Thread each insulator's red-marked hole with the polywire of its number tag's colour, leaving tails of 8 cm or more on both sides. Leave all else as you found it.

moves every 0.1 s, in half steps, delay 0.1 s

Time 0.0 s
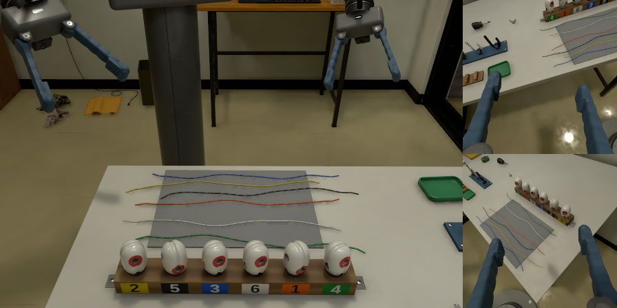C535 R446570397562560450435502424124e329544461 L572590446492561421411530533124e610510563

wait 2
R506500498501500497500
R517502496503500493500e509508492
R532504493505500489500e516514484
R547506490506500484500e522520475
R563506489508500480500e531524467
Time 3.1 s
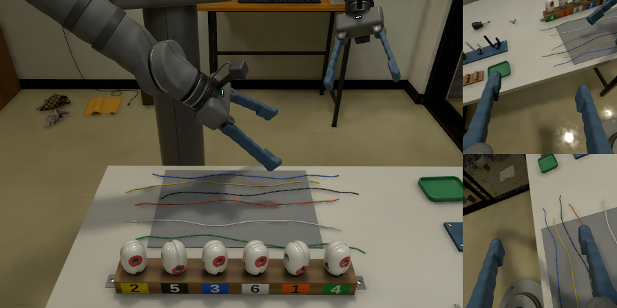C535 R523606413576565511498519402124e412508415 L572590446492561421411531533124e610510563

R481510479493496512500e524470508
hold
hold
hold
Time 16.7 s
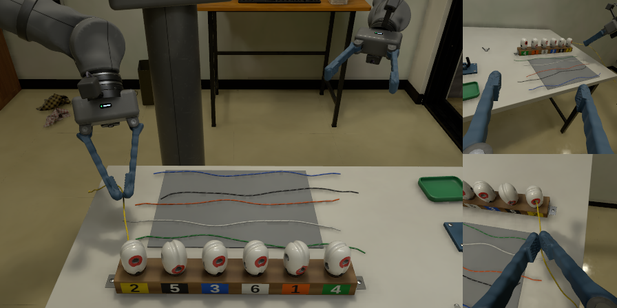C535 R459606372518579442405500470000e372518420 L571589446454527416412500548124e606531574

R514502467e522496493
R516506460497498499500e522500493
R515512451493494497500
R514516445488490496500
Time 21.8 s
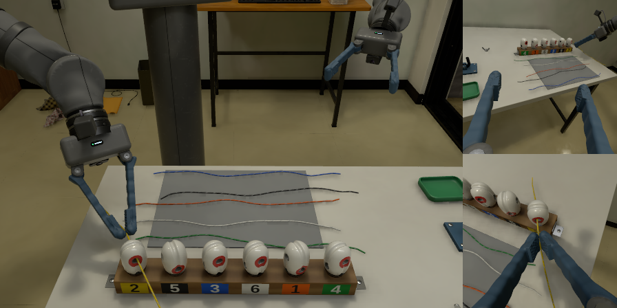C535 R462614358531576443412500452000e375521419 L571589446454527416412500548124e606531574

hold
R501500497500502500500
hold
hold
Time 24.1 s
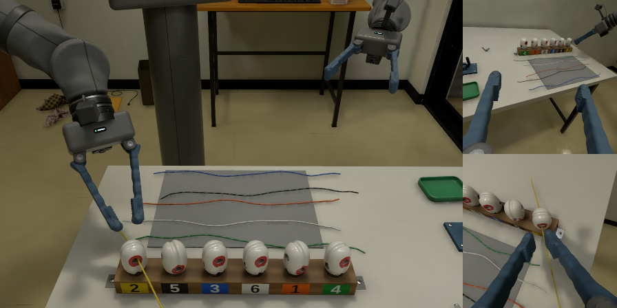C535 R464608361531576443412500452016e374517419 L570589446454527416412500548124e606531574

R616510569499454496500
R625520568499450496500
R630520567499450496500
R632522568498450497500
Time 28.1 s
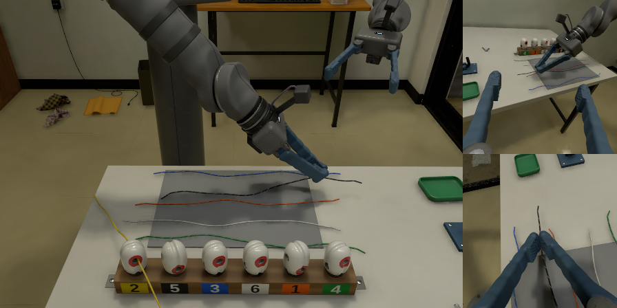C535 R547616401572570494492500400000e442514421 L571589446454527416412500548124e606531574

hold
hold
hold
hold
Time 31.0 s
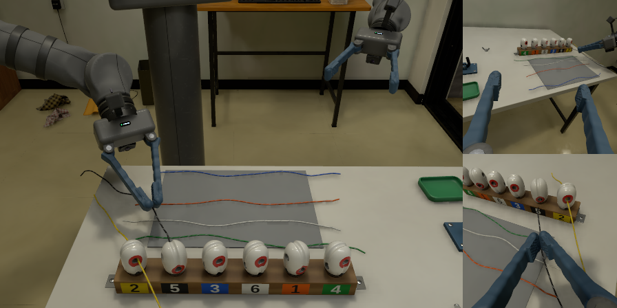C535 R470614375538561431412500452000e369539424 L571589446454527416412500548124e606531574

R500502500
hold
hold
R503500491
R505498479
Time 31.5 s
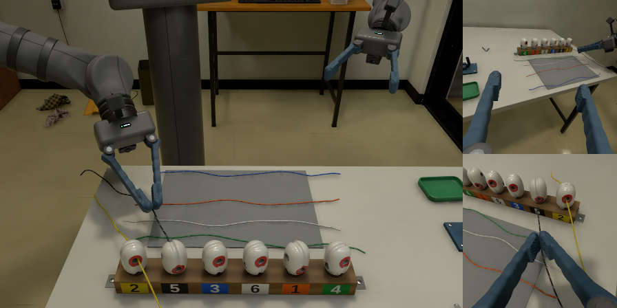C535 R470614375538561430412500452000e369540424 L571589446454527416412500548124e606531574

R505496479
hold
hold
hold
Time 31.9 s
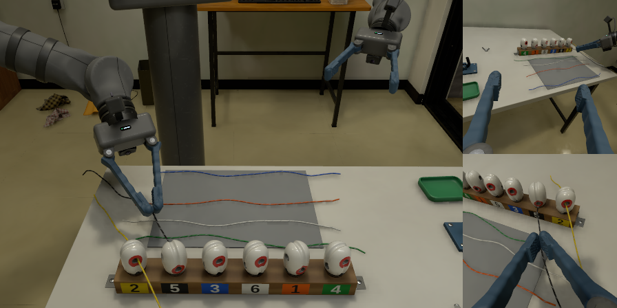C535 R470614372538561430412500452000e370539423 L571589446454527416412500548124e606531574

hold
R501502494
R503502486
R505502482
R507500481
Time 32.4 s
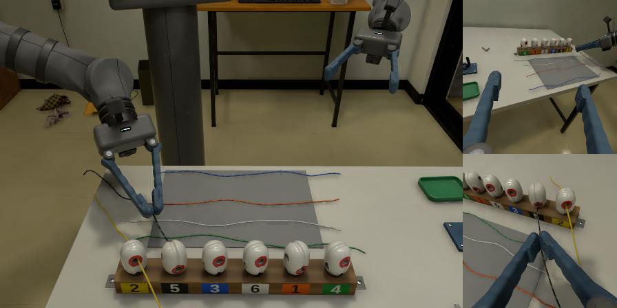C535 R470614371538561430412500452000e370539423 L571589446454527416412500548124e606531574

R507500481
R508500483
R507500481
R508500480
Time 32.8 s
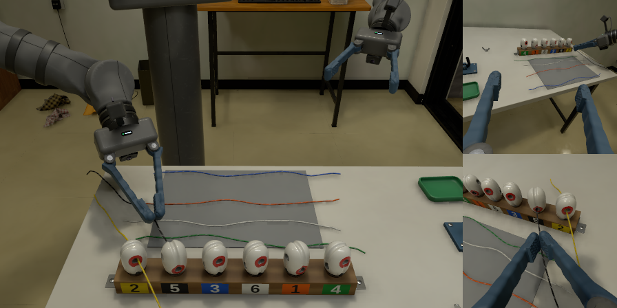C535 R472614368538561430412500452000e372539422 L571589446454527416412500548124e606531574

R512500475
R518500469502500499500
R520500462504504502500
R524500460508506504500
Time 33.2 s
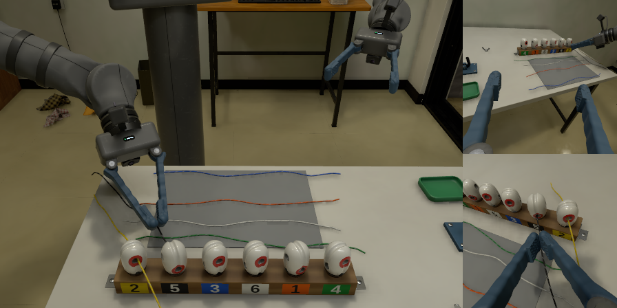C535 R474614363538561430412500452000e375538421 L571589446454527416412500548124e606531574

R526500460511510505500
R525500462513510505500
R518500473
hold
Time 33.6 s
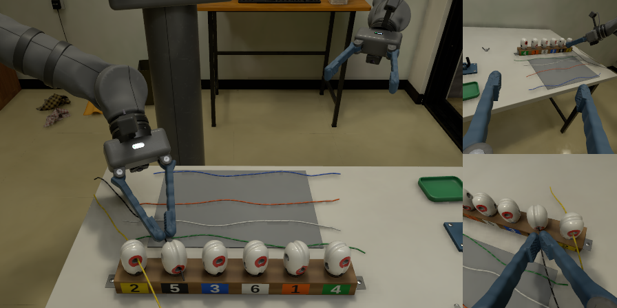C535 R477614357533566432410500456000e381536418 L571589446454527416412500548124e606531574

R504500495
R502500499501502502500
hold
hold
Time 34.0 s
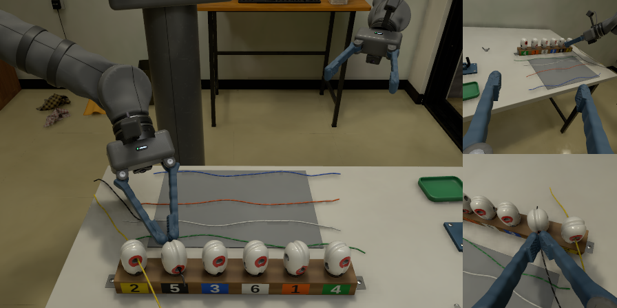C535 R478614356532567433410500457000e384535418 L571589446454527416412500548124e606531574

hold
R500500500500500500528
hold
hold
hold
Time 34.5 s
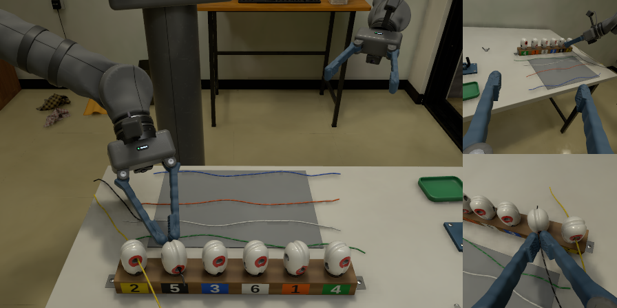C535 R478615356531567433409500458021e384535417 L571589446454527416412500548124e606531574

hold
hold
R498502501500498500500
R490512514501492502500
R481524529504484502500
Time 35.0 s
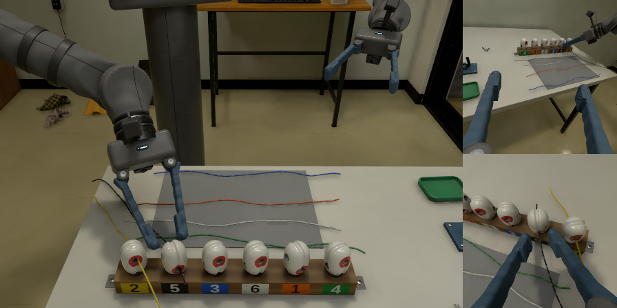C535 R478615356532567433410500457028e384535417 L571589446454527416412500548124e606531574

R467536551507474503500e450494512
R455542569507468503500e433494519
R444540581505466504500
R440536583504468502500
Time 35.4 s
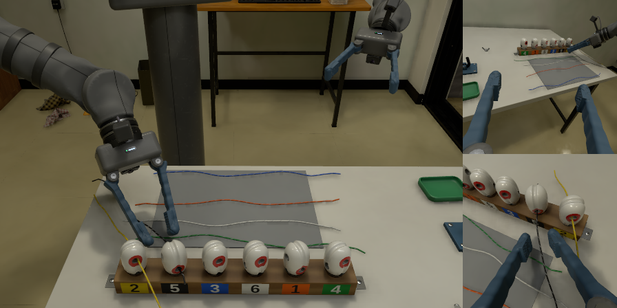C535 R473620364539570440416500445028e378534419 L571589446454527416412500548124e606531574

R447526572503474501500
R458518555502480499500
R475510534
R487506516500494500500
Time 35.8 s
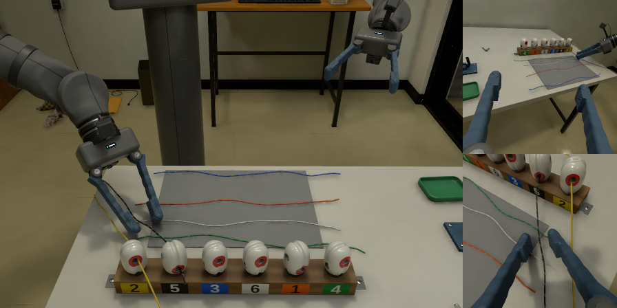C535 R465624376547571447425500434028e366535424 L571589446454527416412500548124e606531574

hold
hold
hold
hold
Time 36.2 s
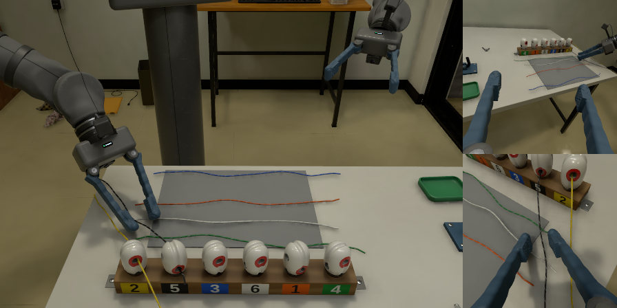C535 R464624377548570447426500433028e363535425 L571589446454527416412500548124e606531574

hold
R497502502501500502472
hold
hold
R500502500500500500500
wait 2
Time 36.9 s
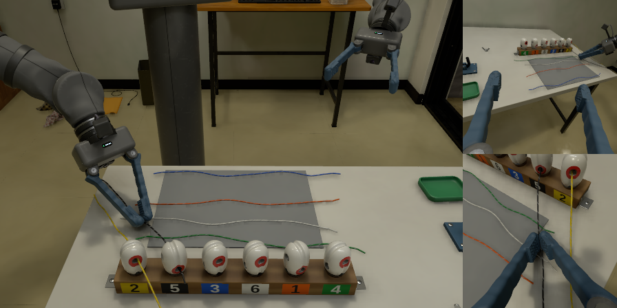C535 R464625377547571448426500433000e363535425 L570589446454527416412500548124e606531574

R504496492500502500500
R515490480501506502500
R527484465504510502500
R535480455505512504500
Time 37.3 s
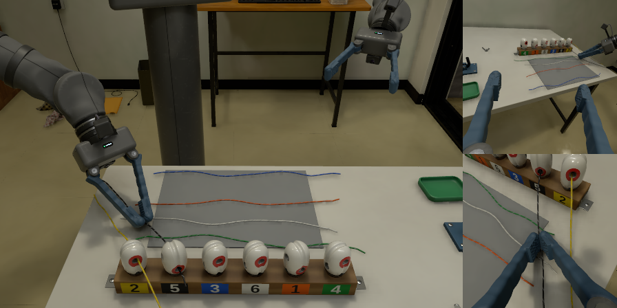C535 R465624376547571447425500434000e364534425 L570589446454527416412500548124e606531574

R536478449505514504500
R536478449505516504500
R537480448505516504500
R536482447505518504500
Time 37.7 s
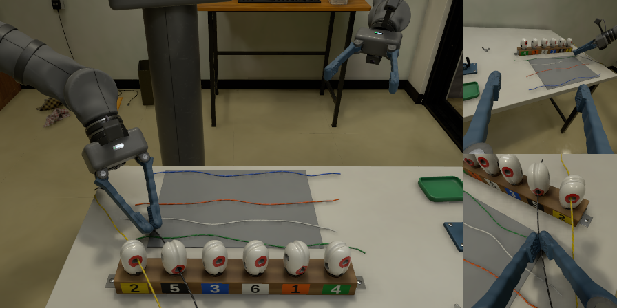C535 R471621367541573446420500440000e375530419 L571589446454527416412500548124e606531574

R535484448505518504500
R531486450505520504500
R527488458503516505500
R518492473502510503500
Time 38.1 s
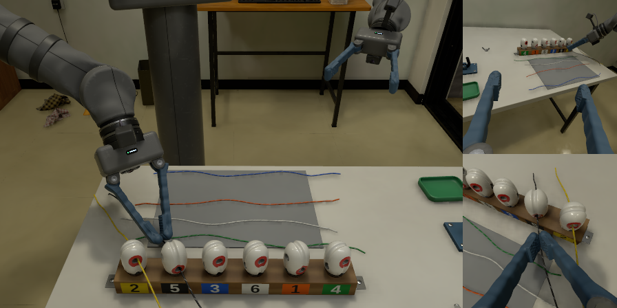C535 R476618360535576445415501447000e383528417 L571589446454527416412500548124e606531574

hold
hold
hold
hold
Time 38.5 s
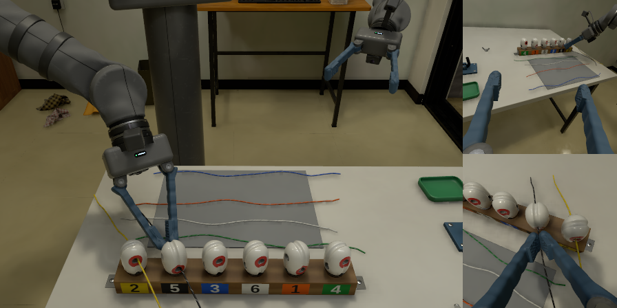C535 R478618356531577444413500451000e388527416 L570589446454527416412500548124e606531574

R500500500500500500516
hold
hold
hold
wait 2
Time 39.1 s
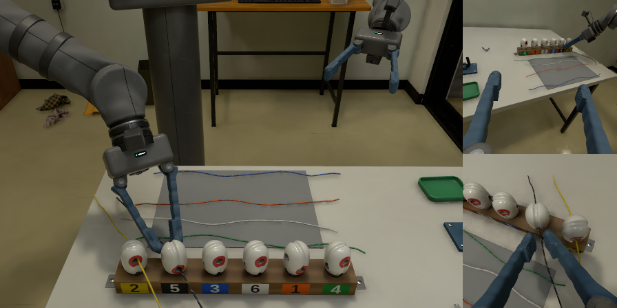C535 R478617356531577444413500451016e388527416 L571589446454527416412500548124e606531574

R497490507
R491472518
R499456537500496500500
R519456557499488498500
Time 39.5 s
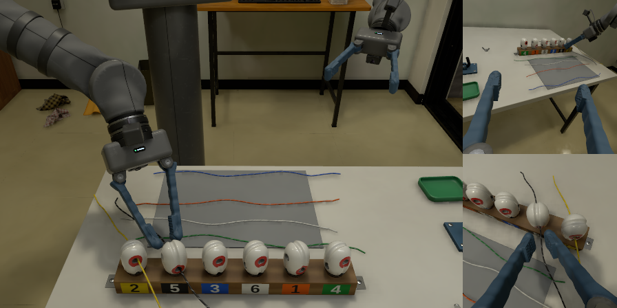C535 R477615358531577444413500451016e387526416 L571589446454527416412500548124e606531574

R551468572499476498500
R577488578498466497500
R598504581498460497500
R606514583498456497500
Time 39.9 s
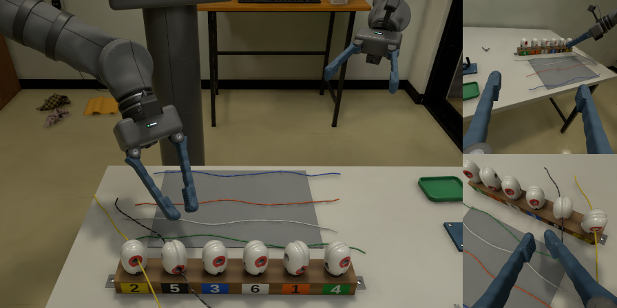C535 R485610369539576448420500440016e386523416 L571589446454527416412500548124e606531574

R612514584499456496500
R612514584499454496500
R610516585499454496500
R610518585498454497500
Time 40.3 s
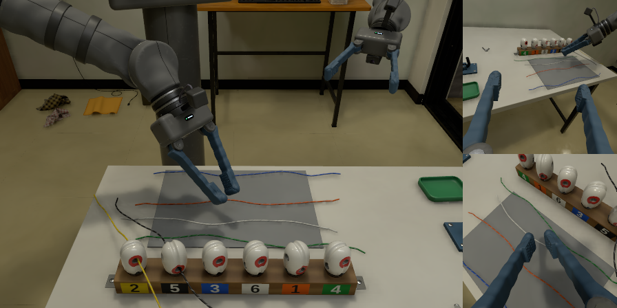C535 R506613384554574460439501420016e397525414 L571589446454527416412500548124e606531574

R610518585498456497500
R610516585498456497500
R610514585498454494500
R610514585498454494500
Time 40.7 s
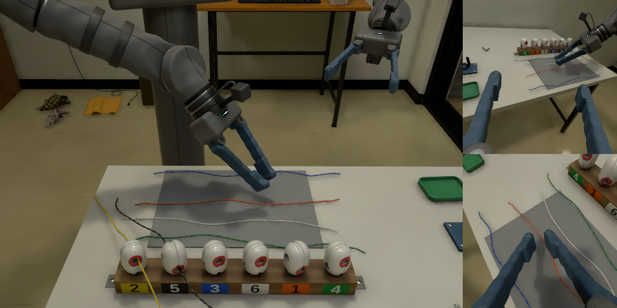C535 R521616395562573472458501409016e407526414 L571589446454527416412500548124e606531574

R608516582498456494500
R607516580498456497500
R594520572498462497500
R571524556499470498500
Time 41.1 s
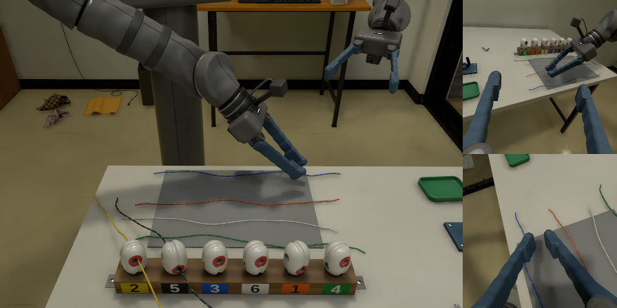C535 R541619410569571489484500401016e427524416 L571589446454527416412500548124e606531574

R546532536499480498500
R522540519
R508540509
hold
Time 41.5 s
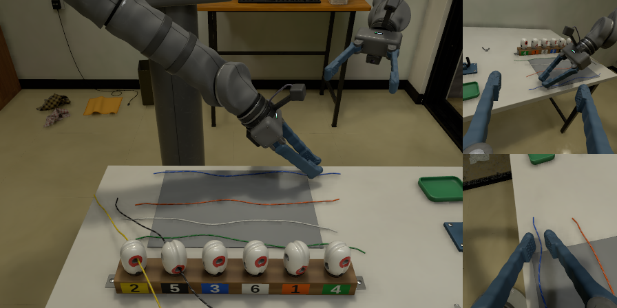C535 R547624414570571495493500400016e435525419 L571589446454527416412500548124e606531574

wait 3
R500504500500500500492
R500504500500500500492
R500504500500500500492
hold
hold
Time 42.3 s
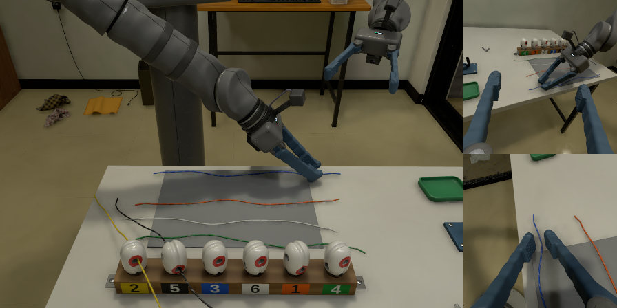C535 R547626414571570495493500400016e435528419 L570589446454527416412500548124e606531574

hold
hold
R501504502503500501494
hold
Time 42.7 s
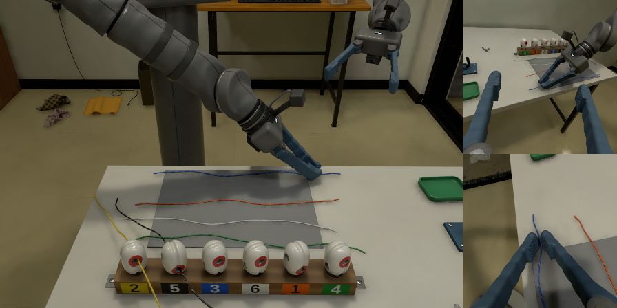C535 R547626414571570495493500400006e435528419 L571589446454527416412500548124e606531574

hold
hold
hold
hold
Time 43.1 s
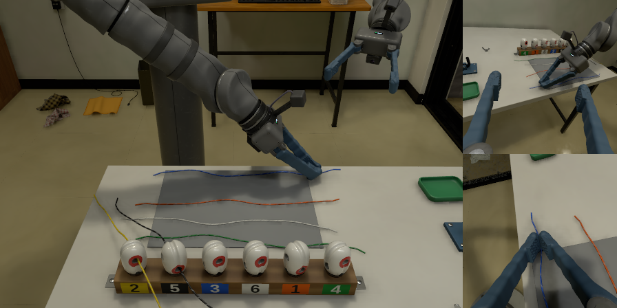C535 R547626414571571495493500400000e436527419 L571589446454527416412500548124e606531574

hold
R500490500500502500500
R499466496
R499446488500510500500
R500438478500524500500
R499446474500532500500e463510489
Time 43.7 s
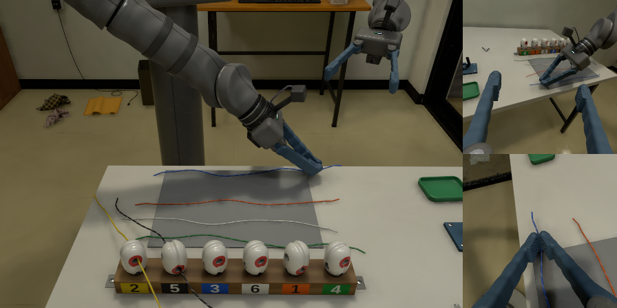C535 R547622413571571494491500400000e435525419 L571589446454527416412500548124e606531574

R498458472500532500500e468522492
R499470477500526500500
hold
R500492493
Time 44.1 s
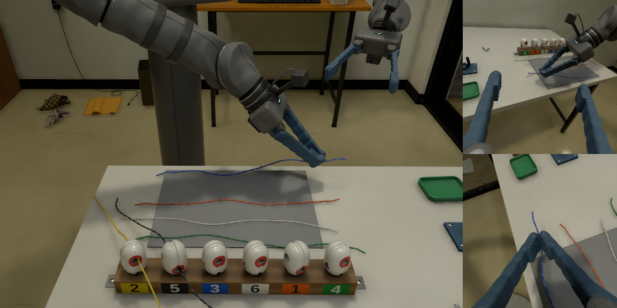C535 R547614409569571483475500403000e430526417 L571589446454527416412500548124e606531574

hold
hold
hold
R481496489499508498500
R459492479499518498500
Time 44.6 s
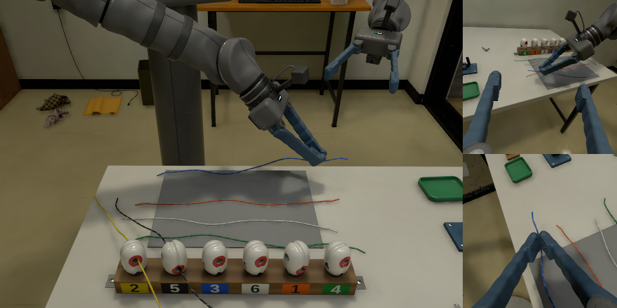C535 R547613409568571480472500404000e429527417 L571589446454527416412500548124e606531574

R428486464499530498500
R407480452499540498500
R391478446497548499500
R386476442497550499500
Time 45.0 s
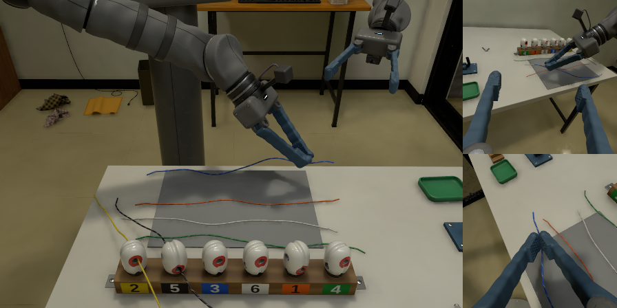C535 R537612404565570471459500409000e420529415 L571589446454527416412500548124e606531574

R383476441497552499500
R382476442499552498500
R380476441499552498500
R380476441499552498500
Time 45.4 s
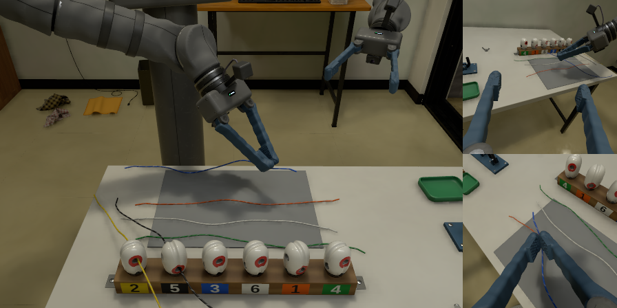C535 R516607394553569452433500426000e403531414 L571589446454527416412500548124e606531574

R380476441497552499500
R382478442498552501500
R390484444498552501500
R406492443500550500500
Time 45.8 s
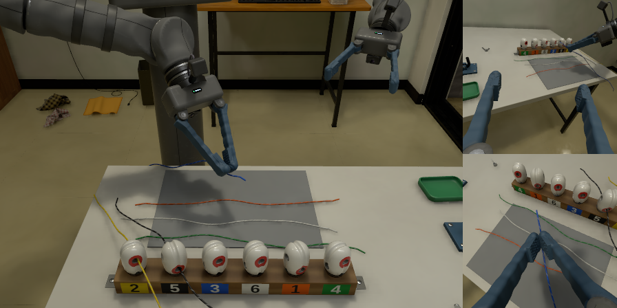C535 R499604386540569439417500445000e395531415 L571589446454527416412500548124e606531574

R434510438498548501500
R464528435498542501500
R489538440498536501500
R503540450498528501500
